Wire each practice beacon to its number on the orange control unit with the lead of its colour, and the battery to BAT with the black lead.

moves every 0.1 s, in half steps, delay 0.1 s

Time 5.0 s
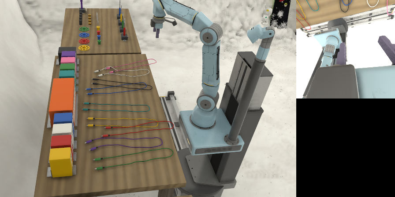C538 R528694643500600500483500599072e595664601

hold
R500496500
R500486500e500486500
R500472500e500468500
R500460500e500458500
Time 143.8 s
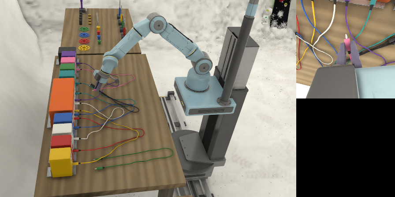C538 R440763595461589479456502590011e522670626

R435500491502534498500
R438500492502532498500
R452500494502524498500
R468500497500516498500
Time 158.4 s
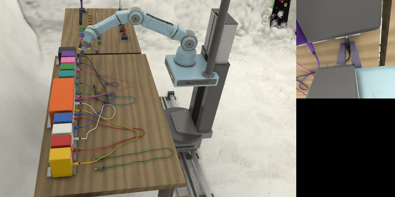C538 R398775709459591493484501599010e493695715

R478500498
R476500498
R482500499
hold
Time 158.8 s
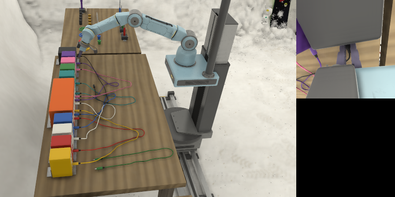C538 R396775708460592493484501599010e492699714

R492502501
R502502502
R504502503
hold
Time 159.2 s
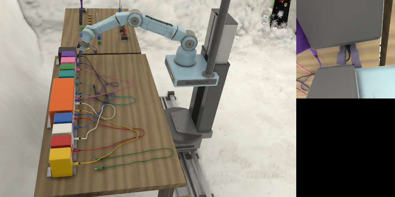C538 R396775708458591493484500599010e493696715

R504500503
hold
R504500503500500498510
R504500503500500498507
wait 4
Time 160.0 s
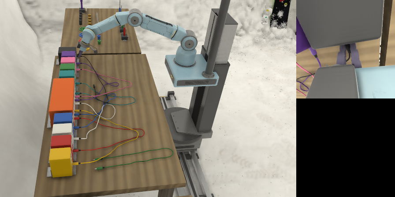C538 R396775708458591493484500599011e493697715

hold
hold
R504498503
R510484502
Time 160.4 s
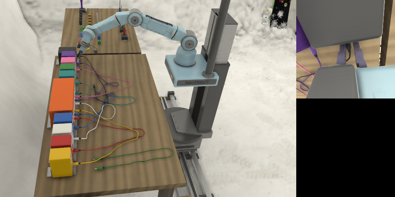C538 R397775708459591493484501599018e493696715

R516466501
R524450500500508500503
R531448497500516500500
R528464490500524500500
